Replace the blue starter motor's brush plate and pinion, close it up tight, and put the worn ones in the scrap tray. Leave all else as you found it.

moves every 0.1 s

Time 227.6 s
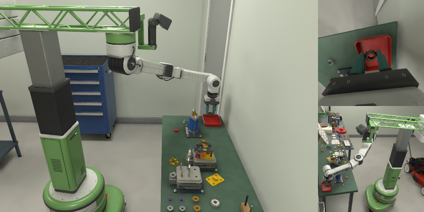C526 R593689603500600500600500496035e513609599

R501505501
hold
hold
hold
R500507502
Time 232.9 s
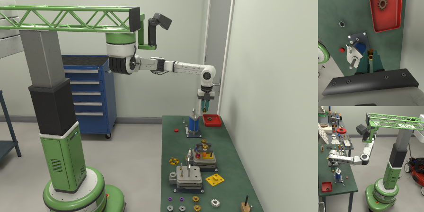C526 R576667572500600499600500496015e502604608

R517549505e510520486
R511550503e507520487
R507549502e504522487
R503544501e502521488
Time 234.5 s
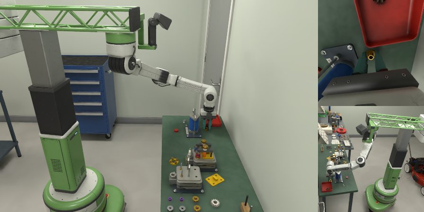C526 R582699573500600500600500496024e506618599

R500491500
R500481500
R499468501
R497459501500500500512
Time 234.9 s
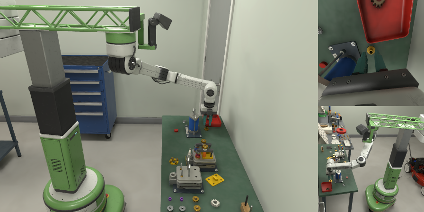C526 R582689574500600500600500496024e506615601

R494454501e495476515
R490454501
R483457504
R476461505
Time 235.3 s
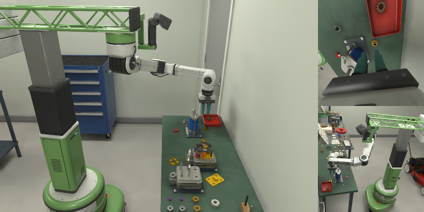C526 R576670575501600500600499496024e502606608

R468469507
R464478508e470489517
R470494507
R479506504
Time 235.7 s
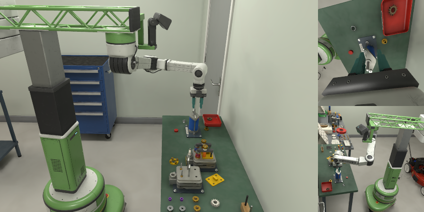C526 R563664578501600500600499496036e490602614

R489513501
R496513501
R500509500
hold
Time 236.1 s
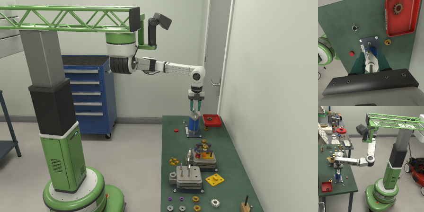C526 R562668578500600500600500496036e487604615

hold
hold
R501499489
R504499479
R513499483
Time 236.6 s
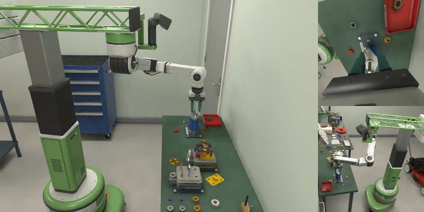C526 R562668574500600500600500496036e490605613

R521499496
R519499510
R511500521
R502500527e493494505
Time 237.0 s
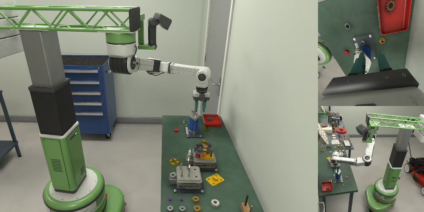C526 R569668576500600499600500496036e494605612

R497499528
R487499518
R478500504
R481500490
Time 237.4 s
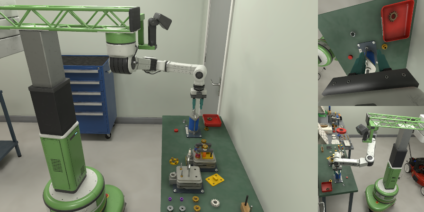C526 R565668583501600500600499496035e488604615

R489500479
R497500472
R502500472
R513499482
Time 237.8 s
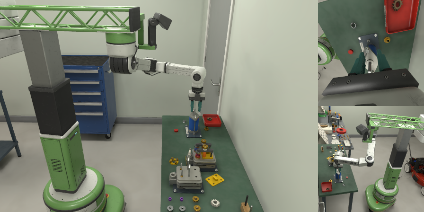C526 R562668574500600500600500496036e489605613

R522499495
R519499509e512494497
R510499521
R502499528
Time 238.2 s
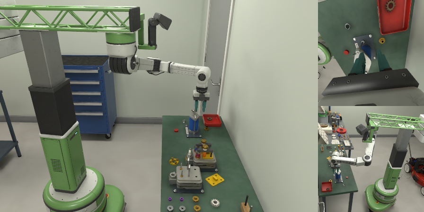C526 R569668576500600499600500496036e495604612

R498499528
R487500517
R478500504
R481500490
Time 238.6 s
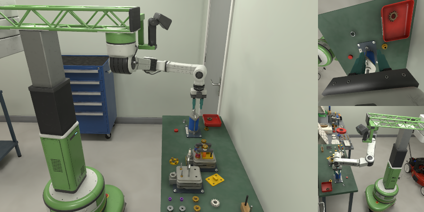C526 R565667583501600500600499496035e488604615

R489500479
R497500472
R503499472e515500495
R513499483
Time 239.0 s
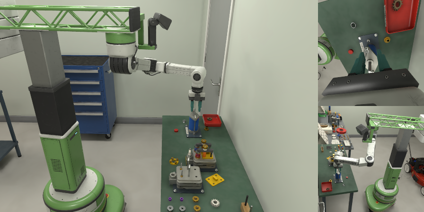C526 R562667574500600500600500496036e490605614

R522499495
R519499509
R510499521
R502499528
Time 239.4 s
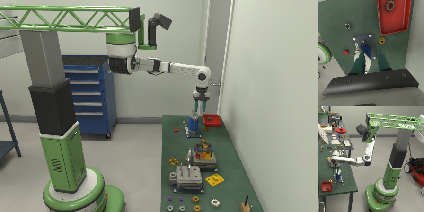C526 R569667576500600499600500496036e494604612

R498500528
R487500517
R478499504e479498508
R480499490
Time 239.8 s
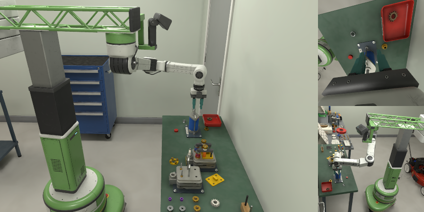C526 R565667583501600500600499496035e488604615

R489500480
R497500472
R503499471
R513499482
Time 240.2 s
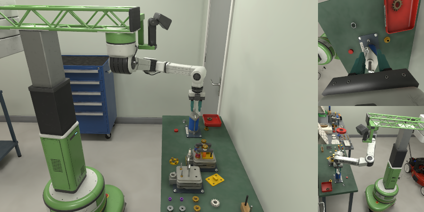C526 R562667574500600500600500496036e490605614

R522500495
R519500510
R510499521
R502499528
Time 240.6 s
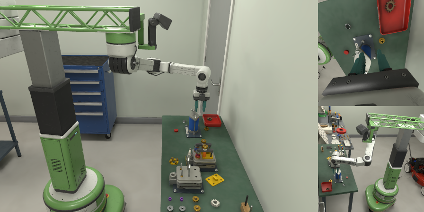C526 R569667576500600500600500496036e494604612

R497499527e488494507
R486500517
R478499504
R481500491
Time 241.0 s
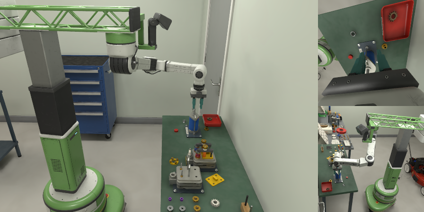C526 R565667583501600500600499496035e488603615

R489500479
R497500472
R502500471
R508500483
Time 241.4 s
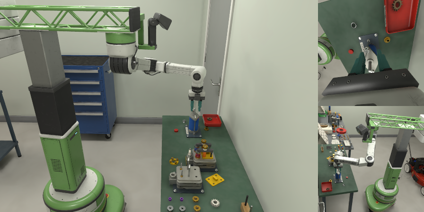C526 R562667574500600500600500496036e489605614

R511499495500497500500
R501500503500486500500
R488501508500474500482e486504504
R486504513500467500500
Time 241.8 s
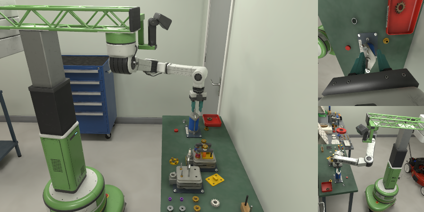C526 R562667574500600500599500516036e489606613

R490507515500468500464
R495506510500480500500
hold
R500500500500499500500
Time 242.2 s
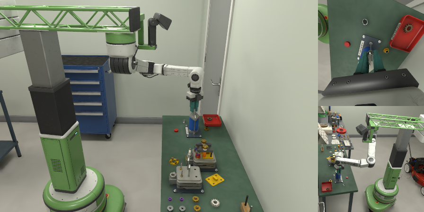C526 R560669578500600500589500545014e485609614

hold
hold
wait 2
R500490500
R500483501500501500500
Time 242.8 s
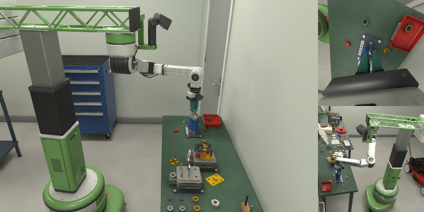C526 R560668578500600500589500545013e485609614

R502486508500505500500
R504497517500509500500
R506512528500514500500
R508527534500518500500e496503500
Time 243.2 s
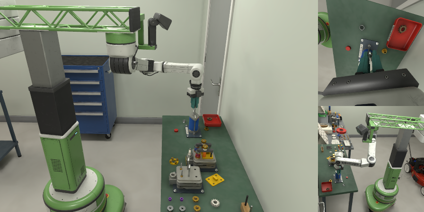C526 R561667585500600500594500533013e484606615

R508537535500518500500e498506498
R508541532500517499500e501510496
R506545525500515499500
R505548518501513499500
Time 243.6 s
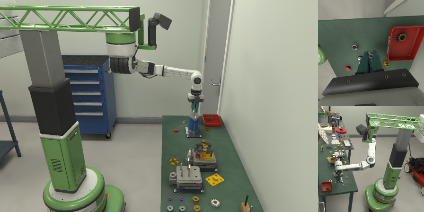C526 R565684598500600499600500509013e485611613

R503543511501510499500
R501535505500507500500
R500523501500504500500
R500513500501501499510
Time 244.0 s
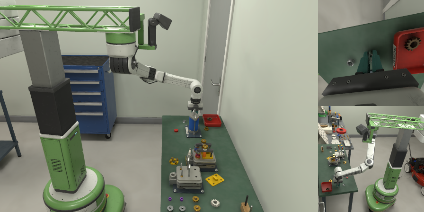C526 R566699602500600500600500498013e486618609

R500505500500500500509
R500501500500500500500
hold
hold
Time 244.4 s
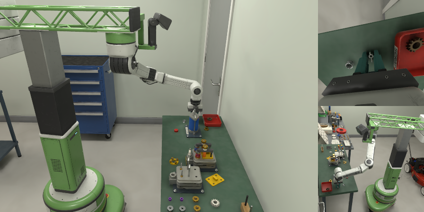C526 R566701602500600500600500497023e486618609

hold
hold
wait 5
R500489500
R500476499
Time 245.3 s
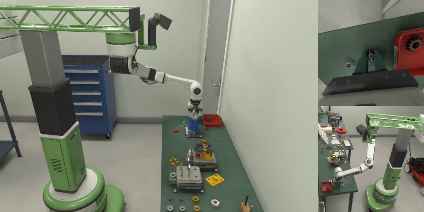C526 R566699601500600500600500497022e486618609

R499462498e497479511
R499452496
R499448491
R498450483500500500514
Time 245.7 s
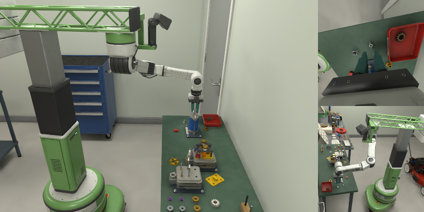C526 R565680600501600500600499497022e485608614

R497454474
R497458467e507481504
R497464460e510483502
R496470455499501501500e514488499
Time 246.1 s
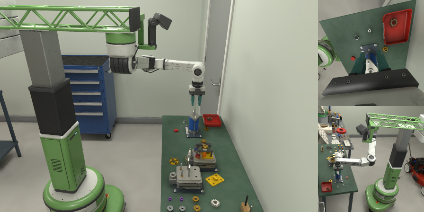C526 R564662586501600501600499497036e487601616

R495477452e517493496
R495484449
R495494449
R495506453
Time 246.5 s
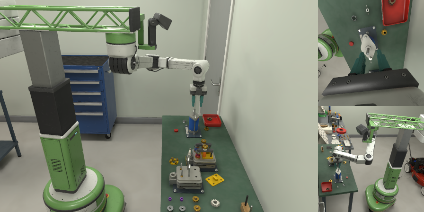C526 R562655565501600500600499497036e494600613

R497521466
R498531481
R499528492500500500500e502512495
R500518498
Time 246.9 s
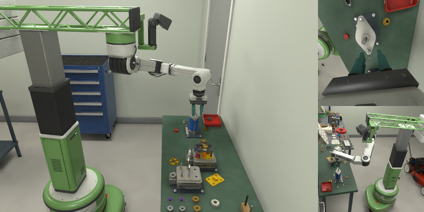C526 R561666555500600500600500497036e498606609

R500508500
hold
hold
hold
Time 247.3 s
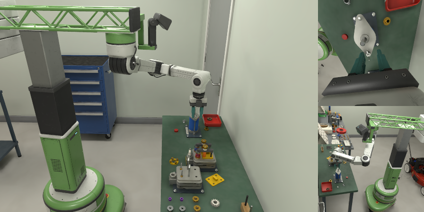C526 R561668555500600500600500497036e498607609

R501500489
R504500479
R513500483
R521499496
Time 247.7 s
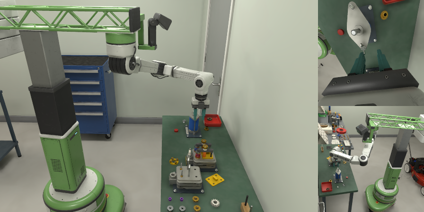C526 R564668549500600500600500497036e503608606

R519499510
R511499521
R502499528
R497499528
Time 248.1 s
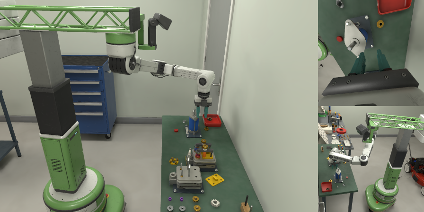C526 R568668558500600500600500497036e503607607

R487499517
R478500504
R481500491e492499504
R489500479
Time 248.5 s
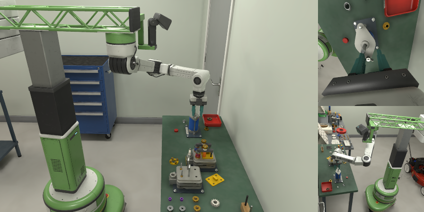C526 R561668558501600500600499497036e496607610

R497499472
R502500471
R513499482
R522499495
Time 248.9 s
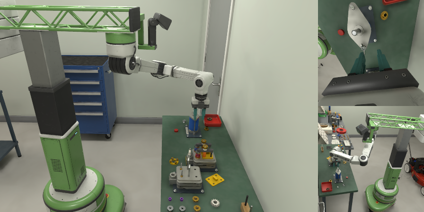C526 R564668549500600500600500497036e503608606

R519499510
R510499521
R502499528
R498499528
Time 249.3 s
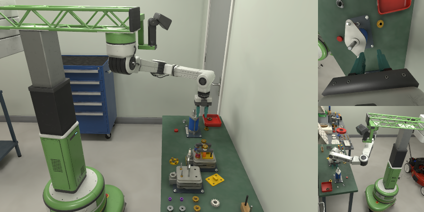C526 R568667558500600500600500497036e503607607

R487500518
R478500504e483498509
R481500490
R489500479
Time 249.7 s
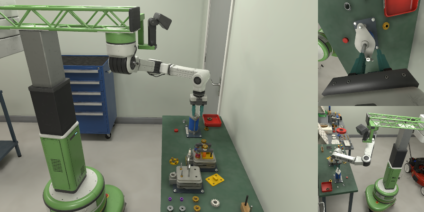C526 R561667558501600500600499497036e496606610

R497500472
R502499472
R513499482
R522500495
